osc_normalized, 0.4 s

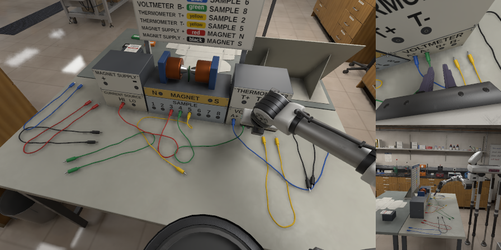R 727 -126 87, 51 -5 -86, -7 -100 1, 22. Base. Head 12 49. Camera 247 16 595, 65 14 -75, 21 -98 0

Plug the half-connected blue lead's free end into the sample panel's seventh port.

[-0.135, -0.564, 0.057, 0.001, 0.004, -0.155, 0.59, 0.000, 0.000, 0.000, 0.000, 0.000]
